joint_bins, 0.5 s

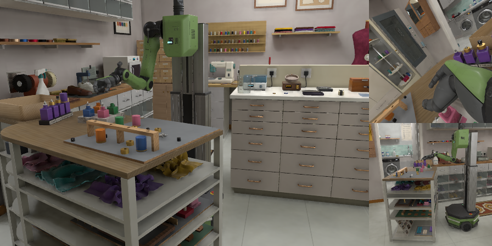R joints -1 11 114 -44 88, 577 -195 1049, 74 54 -41, 57 -82 -3, 18, tips 15 23 124, 15 70 126, 7 43 74, -10 40 66. Torso joints 825. Base. Camera 1855 871 1260, -88 -41 -24, -42 91 -2

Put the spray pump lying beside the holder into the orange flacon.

129 127 125 129 127 49 128 128 128 128 128 128 128 128 128 128 128 128 128 143 128 141
